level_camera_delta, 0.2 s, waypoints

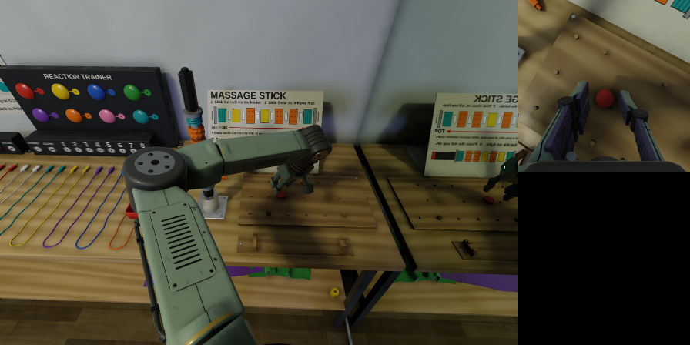R 76 565 573, -23 91 35, 89 5 46, 40. Base. Head 11 42. Camera 623, 0 67 75, 100 0 0

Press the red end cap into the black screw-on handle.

R500501500501500500497 B500500500 E500500
